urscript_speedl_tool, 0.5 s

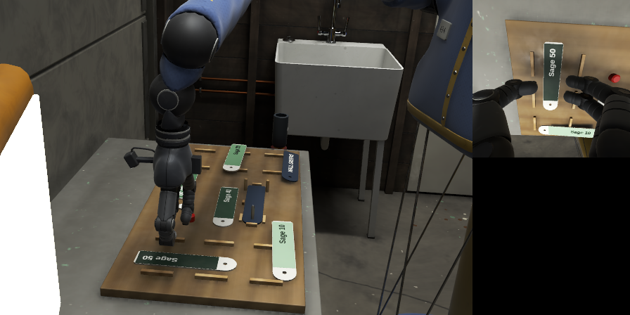R -97 519 891, 0 100 1, 11 -1 99, 45, tips 0 -35 159, 15 33 160, -15 33 160. Base. Camera 606, 1 38 92, 100 -4 0

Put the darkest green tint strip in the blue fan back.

speedl(in_tool([-0.033, 0.006, 0.028, 0.00, 0.00, -0.02]), a=5)
rq_move(179)
set_thumb([0.000, 0.000, 0.000])
set_index([0.000, 0.000, 0.000])
set_middle([0.000, 0.000, 0.000])
set_base([0.000, 0.000, 0.000])
